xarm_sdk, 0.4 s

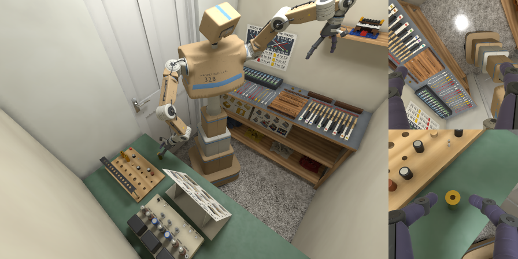R 218 -510 104, -22 -67 -71, -95 33 -2, 43, tips 0 -30 146, 0 30 146. L 389 437 722, 0 0 -100, 0 -100 0, 126, tips 0 75 146, 0 -74 147. Base. Camera 1093 -437 1227, -65 15 -74, 30 95 -7
right.set_servo_cartesian([218.3, -510.0, 103.9, -178.7, -44.6, -110.0])
right.set_gripper_position(291)
right.move_thumb(0.0, -30.0, 146.1)
right.move_index(0.0, 29.8, 146.4)
left.set_servo_cartesian([388.5, 436.9, 721.9, -180.0, 0.0, -0.1])
left.set_gripper_position(850)
left.move_thumb(0.0, 74.6, 146.0)
left.move_index(0.0, -74.1, 146.5)
base.move(0.0, 0.0, 0.0)

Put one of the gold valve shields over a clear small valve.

right.set_servo_cartesian([215.7, -517.2, 105.5, -178.6, -26.3, -112.2])
right.set_gripper_position(293)
right.move_thumb(0.0, -30.2, 146.1)
right.move_index(0.0, 29.7, 146.4)
left.set_servo_cartesian([388.1, 436.3, 722.2, -180.0, 0.0, -0.1])
base.move(-0.1, 0.0, 0.0)
